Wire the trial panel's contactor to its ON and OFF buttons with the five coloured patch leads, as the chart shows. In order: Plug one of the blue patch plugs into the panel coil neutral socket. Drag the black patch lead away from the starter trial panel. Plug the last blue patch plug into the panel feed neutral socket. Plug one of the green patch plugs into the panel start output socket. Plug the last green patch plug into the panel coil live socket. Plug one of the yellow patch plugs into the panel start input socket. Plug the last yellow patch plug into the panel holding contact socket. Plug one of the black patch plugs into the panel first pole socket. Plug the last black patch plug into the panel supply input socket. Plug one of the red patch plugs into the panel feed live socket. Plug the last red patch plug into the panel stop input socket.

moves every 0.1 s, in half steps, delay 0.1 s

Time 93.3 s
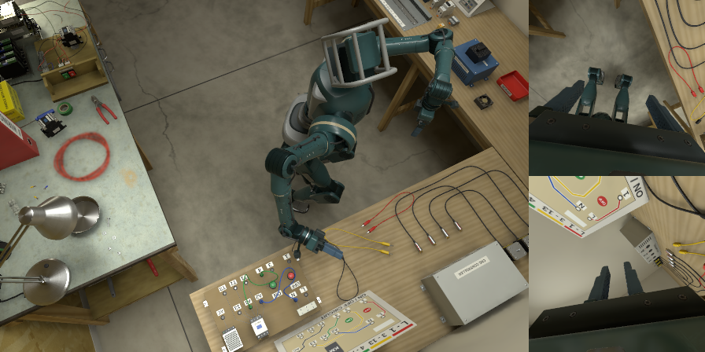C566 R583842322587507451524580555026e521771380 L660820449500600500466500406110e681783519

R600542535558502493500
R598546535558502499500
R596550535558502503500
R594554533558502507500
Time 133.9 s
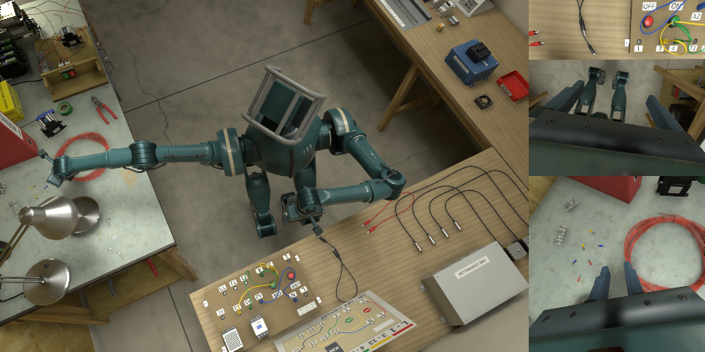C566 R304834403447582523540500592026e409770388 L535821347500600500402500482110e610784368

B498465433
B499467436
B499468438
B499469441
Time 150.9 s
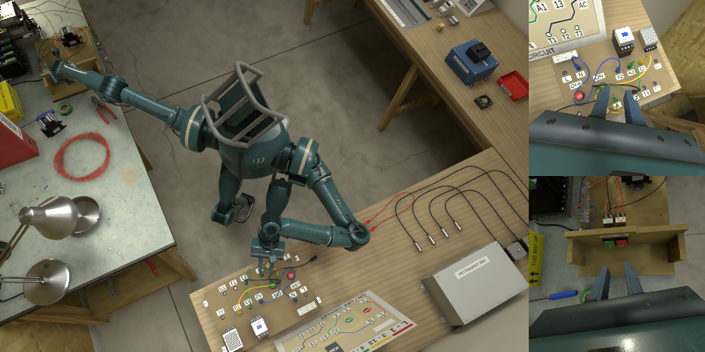C566 R295834514466582546581500559026e375770452 L510834305493582443401500512026e583812331

B501517502
B500510501
hold
hold
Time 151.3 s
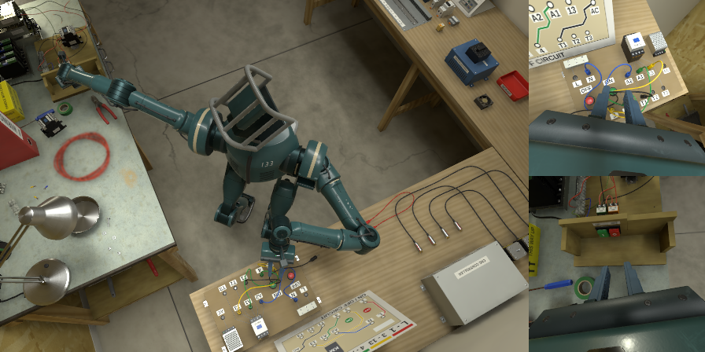C566 R301834510466582546580500560026e382770448 L517834302493582443401500512026e591812329

hold
hold
hold
hold
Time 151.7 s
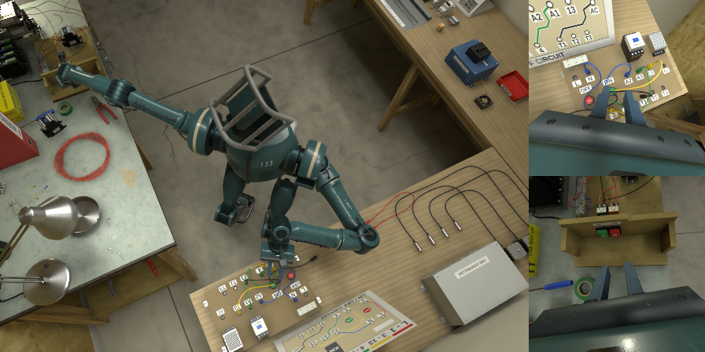C566 R300834510466582546580500560026e382770448 L516834302493582443401500511026e591812329

L508502504504502496500
L518506510508506488500e510486506
L532510518516510480500e520466512
L546512527524516472500e526460516
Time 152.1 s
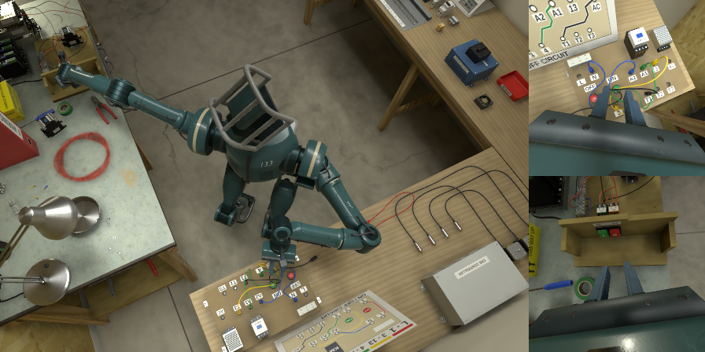C566 R300834510466582546580500560026e382770448 L519835304497585447401506515026e592810329

L560508535530520466500e528458520
L570506539534524464500e532452526
L572508541538524466500e530458528
L570508541542524468500e524462526
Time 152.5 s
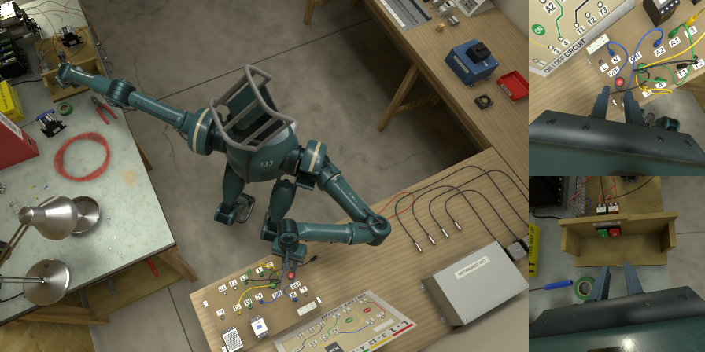C566 R300834510466582546580500560026e382770448 L535838313515595471411525537026e600798336

L568518539544526468500e520470522
L564528537544526472500e514476518
L554542531546526475500e506484508
L544554524548526479500e496500496
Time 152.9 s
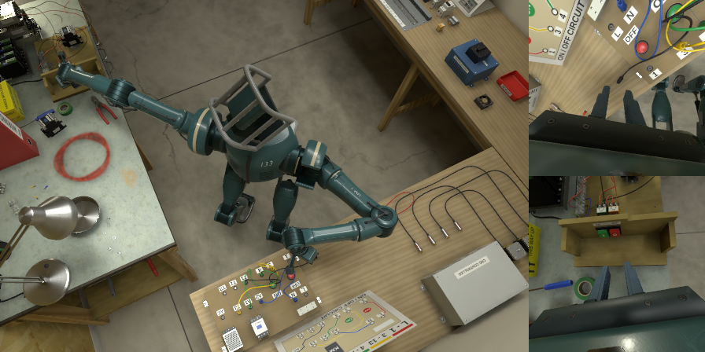C566 R300834510466582546580500560026e382770448 L547843320530595496425527560026e603794339

L534566520548526481500e484518482
L524576516548524485500e476528474
L518580512542518488500e476532474
L514578508532514492500e474532476
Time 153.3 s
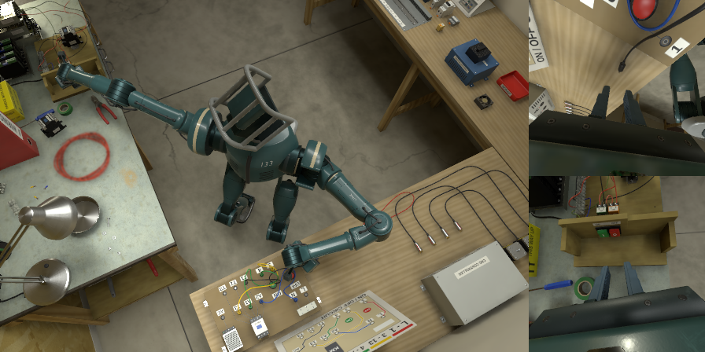C566 R300834510466582546580500560026e382770448 L555860325546585525442507581026e599799335

L510568506520510494500
L508554506510506498500
L504536504504502500500
L502518500
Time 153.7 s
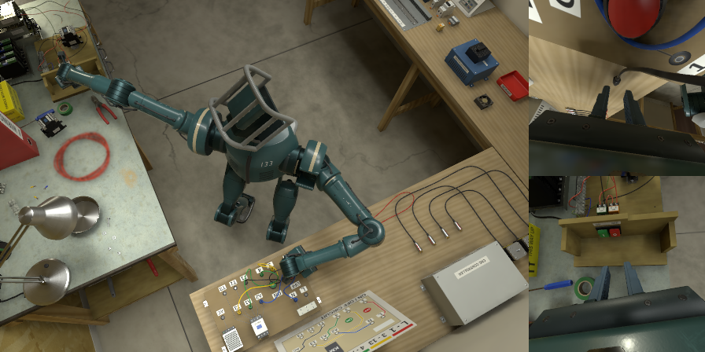C566 R300834510466582546580500560026e382770448 L556872326550581532446500584026e596803332

L500508500
L500502500
hold
hold
hold
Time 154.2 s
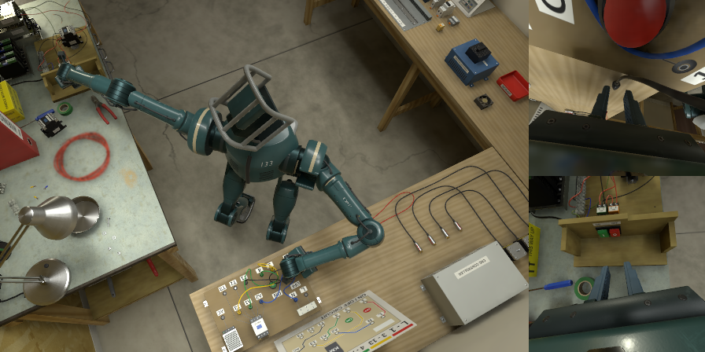C566 R300834510466582546580500560026e382770448 L557874326550581532446500584026e596804332

L500500498500492500500
L500500498500482500500
L498500498500474500500
L498500498500468500500
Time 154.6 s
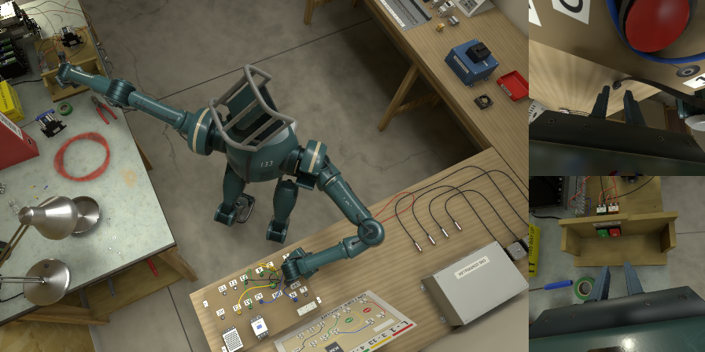C566 R300834510466582546580500560026e382770448 L556873325546581536439500579026e596805332

L500500498500470500500
L500500498500480500500
L500500498500490500500
hold
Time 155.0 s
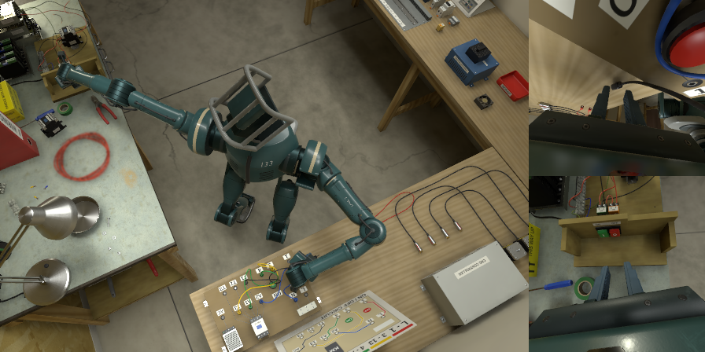C566 R301834510466582546580500560026e382770448 L556873325539581544425500566026e598805333

hold
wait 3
L500504502
L502508502498502500500
L502512502
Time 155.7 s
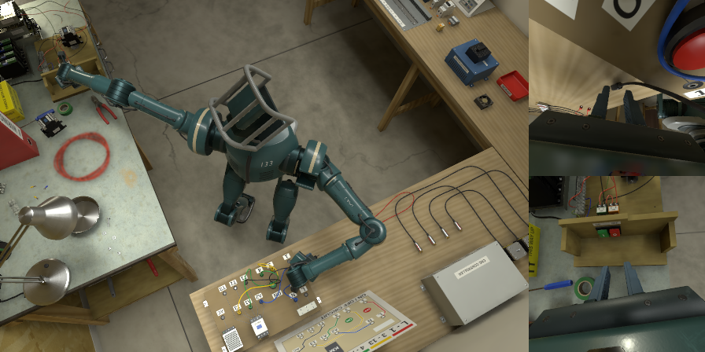C566 R300834510466582546580500560026e382770448 L556874325539581544425500566026e598806333

L502512500
L502512500
L502512500
L502510500
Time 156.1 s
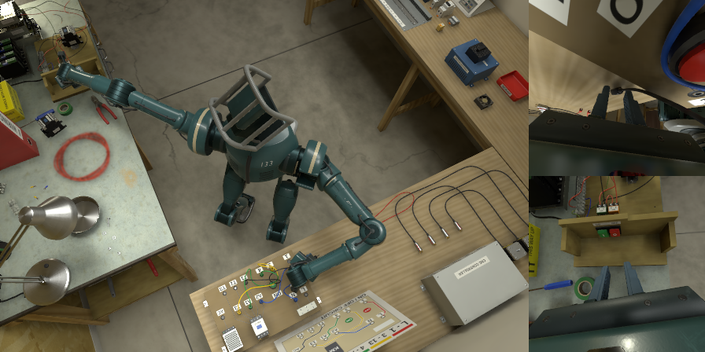C566 R300834510466582546580500560026e382770448 L557877325539581544425500566026e598807333

L502510500
L502512500
L504512500
L500500500
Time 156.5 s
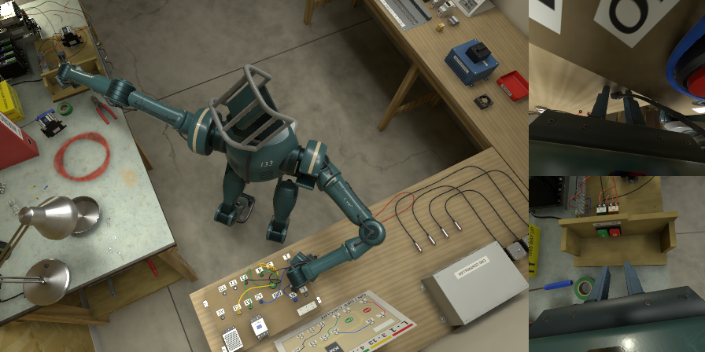C566 R300834510466582546580500560026e382770448 L557878325539581544425500566026e598807333

hold
hold
hold
hold
hold
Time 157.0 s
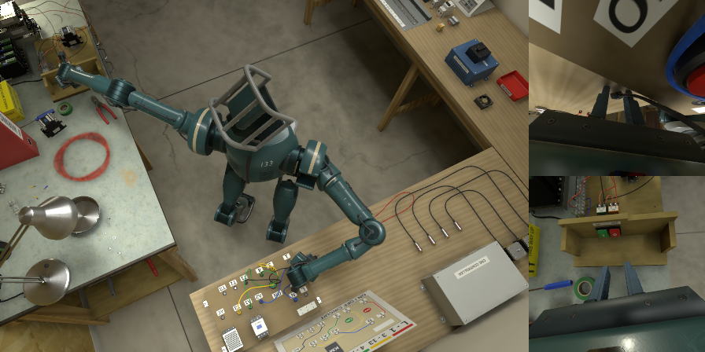C566 R300834510466582546580500560026e382770448 L557878325539581544425500566026e598808333

L500500500500500500474
hold
hold
hold
hold
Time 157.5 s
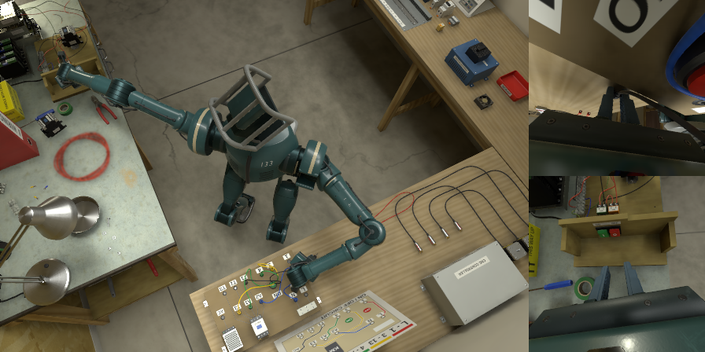C566 R300834510466582546580500560026e382770448 L557878325539581544425500566013e598808333

hold
L500486500
L498468500
L494444496494498496500
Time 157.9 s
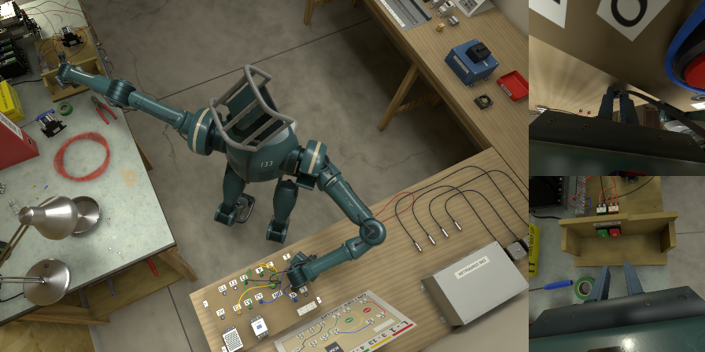C566 R300834510466582546580500560026e382770448 L557876325539581544425500566012e598807333

L488420492488494494500
L480402488478490492500e496456504
L470394482468488490500e482430502
L456398472458484488500e464410500
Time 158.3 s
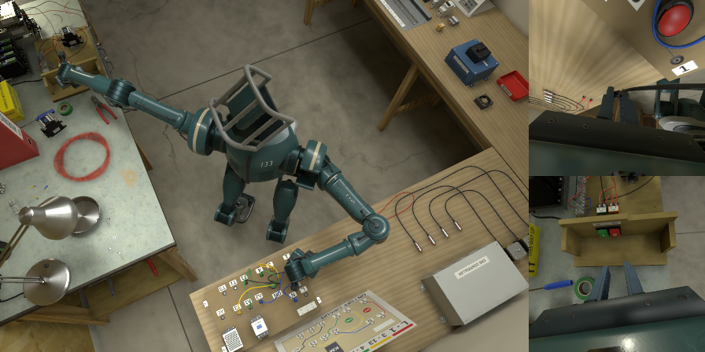C566 R301834510466582546580500560026e382770448 L553855322541585532421516560012e598796334

L442410461452480487500e446414495
L429430453452480489500e424418491
L417446445450480491500e412426491
L407464439448480495500e406446489
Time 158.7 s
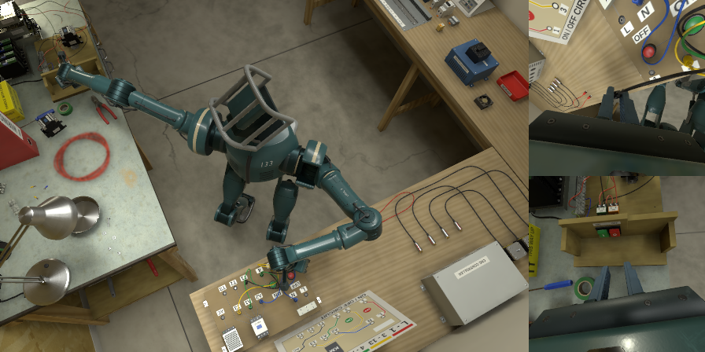C566 R301834510466582546580500560026e382770448 L537838312546589506416541536012e582777333

L401478437448480499500e404466487
L397488435448480503500e402478487
L397494433448480505500e400488491
L399498435448482509500e402496495
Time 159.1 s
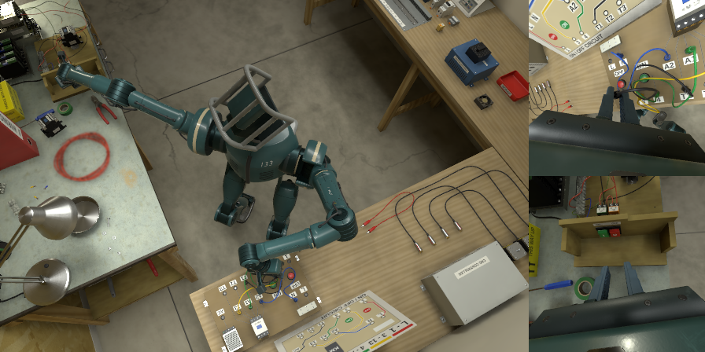C566 R300834510466582546580500560026e382770448 L515834298546586479412548504012e560772331

L397502433448482511500e402504499
L397504433448484513500e404518499
L397506435450486515500e408530499
L399512435450486519500
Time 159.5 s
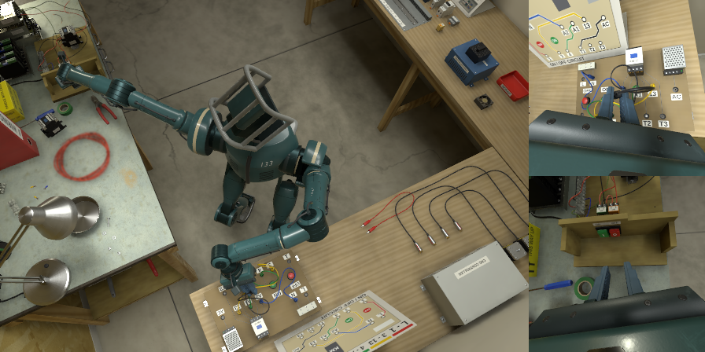C566 R300834510466582546580500560026e382770448 L492834284543577452410535475012e538775331

L403520437450486521500
L415538445456490522500
L428558455462494520500
L452580467470496516500e452568497
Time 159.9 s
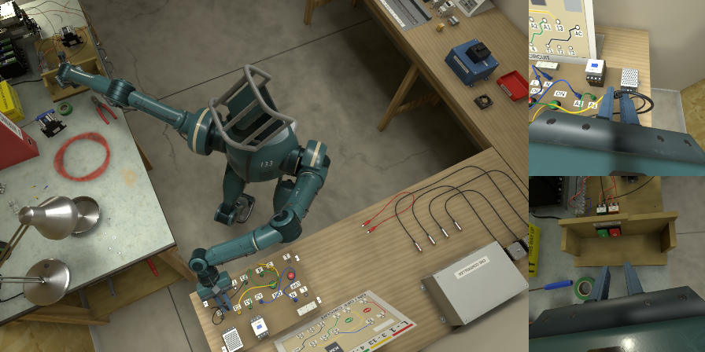C566 R300834510466582546580500560026e382770448 L472842272537564432409509459012e520786333

L472590480480498510500e472576490
L486582488e482566492
L496562496498500502500e496550492
L500538500e500536492
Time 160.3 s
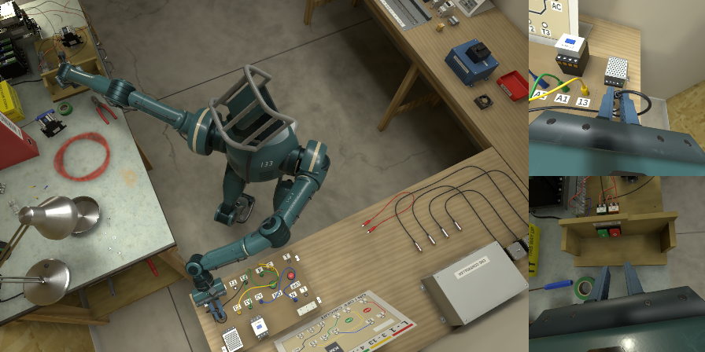C566 R300834510466582546580500560026e382770448 L468857269535559427410501457012e515797332

L500522500e500522496
Le502510498
L502502500
hold
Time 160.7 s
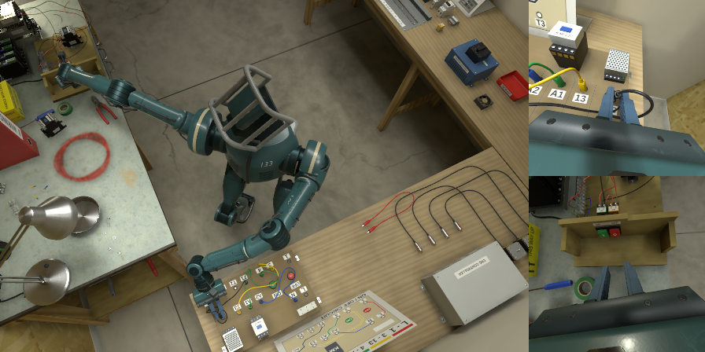C566 R300834510466582546580500560026e382770448 L468861269535559427410500457012e515802331

hold
hold
L502502500504500502500
L502502500508500504500
L502502500510500506500
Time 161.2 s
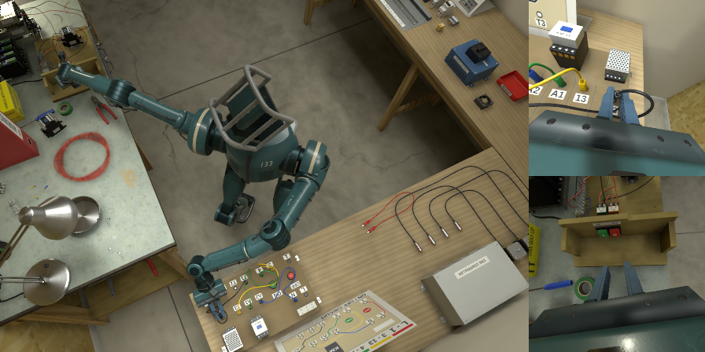C566 R300834510466582546580500560026e382770448 L468861269535560428410501457012e516802330

L502502500510498506500
L502502500
L502502500502500500500
hold
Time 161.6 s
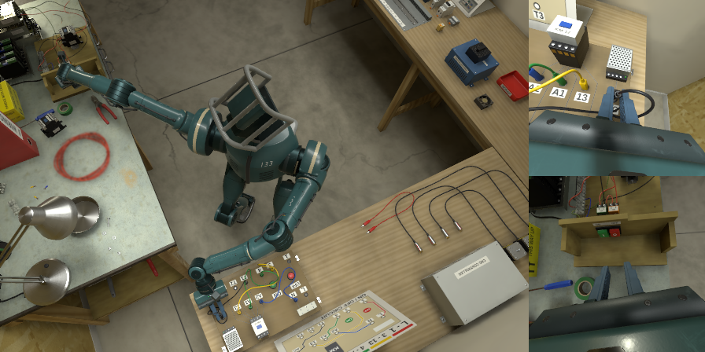C566 R300834510466582546580500560026e382770448 L469862269533565432410500456012e518802329

hold
hold
L500500500508500504500
L500502500514500508500
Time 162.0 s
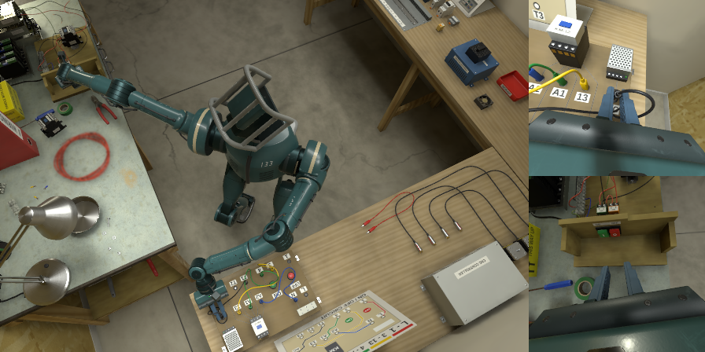C566 R300834510466582546580500560026e382770448 L469862269533566433410500457012e518802329

L502504500510500506500
L502506500
L500508500
L500510500
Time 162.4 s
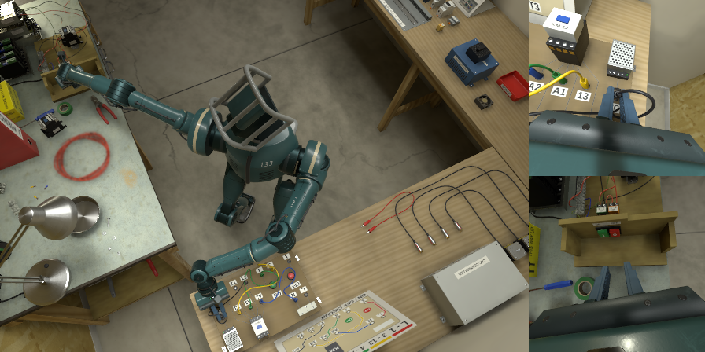C566 R300834510466582546580500560026e382770448 L469863269530571437410500457012e520802328

L500510500
L500512500
hold
hold
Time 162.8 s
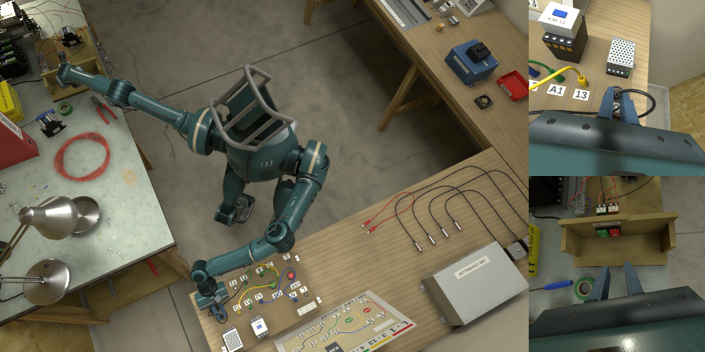C566 R300834510466582546580500560026e382770448 L469864269530571436410499457012e520803328

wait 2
L502512500
L502522500
L502530500
L502538500
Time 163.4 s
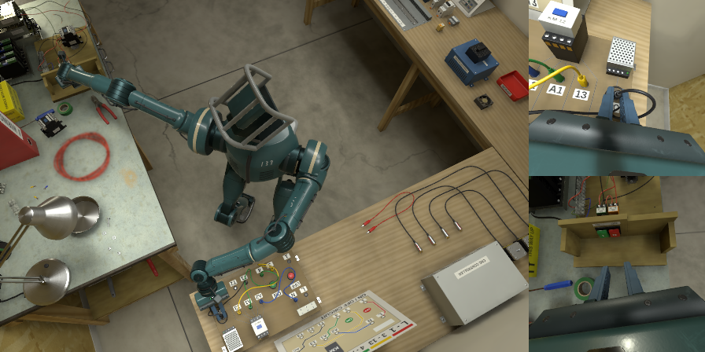C566 R301834511466582546580500560026e382770448 L469865269530570436410499456012e519804328

L502548500
L502554502
L502554502
hold
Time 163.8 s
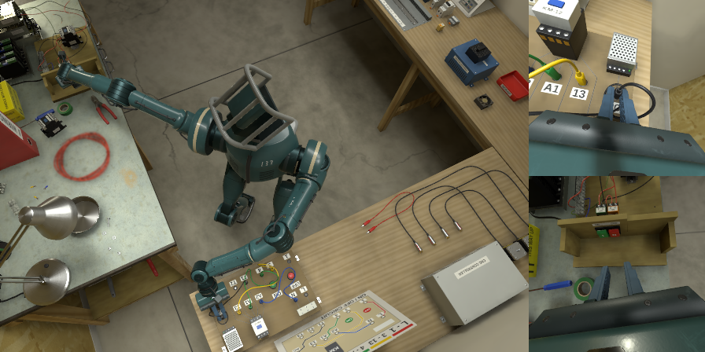C566 R301834510466582546580500560026e382771448 L469869269531569435410499456011e518806329

hold
hold
L502514504
L502504504
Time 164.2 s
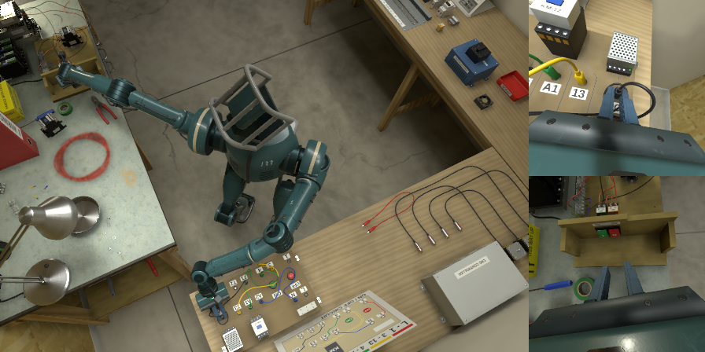C566 R301834511466582546580500560026e382771448 L469869269531570435410499456011e518806329

L502502504
hold
hold
L502500504
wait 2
L502498504
L502496504
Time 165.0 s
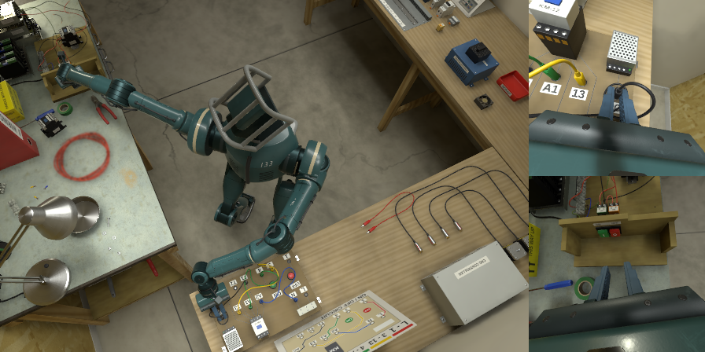C566 R300834510466582546580500560026e382770448 L469869269530571436410499457011e519805328

hold
hold
L500498500500500500500
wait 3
L500498502500500500515
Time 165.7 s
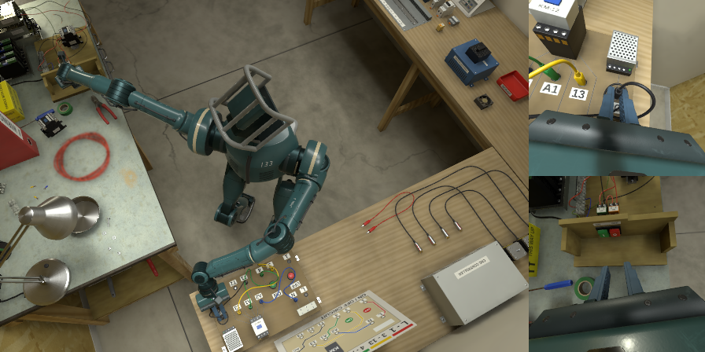C566 R300834510466582546580500560026e382770448 L469869269530571436410499457011e519805328

hold
hold
L500502500
L500498502
